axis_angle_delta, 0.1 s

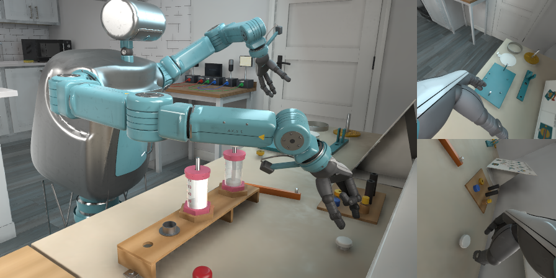R 812 -267 69, 42 -24 -88, 50 87 0, 29, tips 15 17 124, 15 77 125, 6 44 74. L 589 288 261, 70 -1 -71, 50 -70 51, 96, tips 15 12 123, 21 -106 124, 4 -106 125. Base. Camera 741 -943 400, -31 91 -27, 95 32 2

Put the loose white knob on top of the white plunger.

right position: 0.0 0.0 -0.5; rotation: 0.27 0.83 0.50 0.1; gripper: 2.9; thumb: 0.0 0.0 0.0; index: 0.0 0.0 0.0; middle: 0.0 0.0 0.0
left position: 0.0 0.0 0.0
base: 0.0 0.0 0.0
